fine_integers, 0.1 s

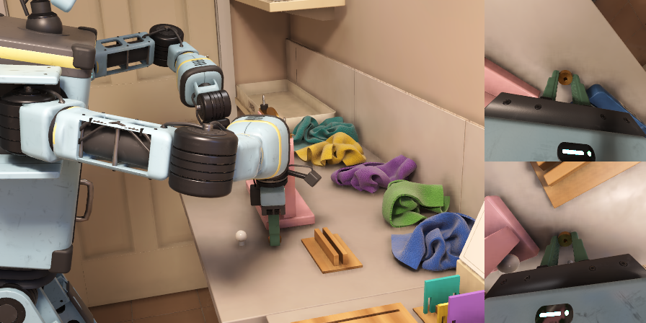R 458 -202 18, 0 0 -100, -24 -97 0, 25. L 406 133 18, 1 0 -100, -44 90 -1, 25. Base. Camera 186 -1296 586, 18 92 -33, 97 -21 -6
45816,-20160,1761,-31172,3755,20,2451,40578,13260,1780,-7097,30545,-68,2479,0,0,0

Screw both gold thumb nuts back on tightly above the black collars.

45887,-20230,5061,-31219,3347,21,8,40578,13259,5180,-7762,30382,-66,0,-2,3,1
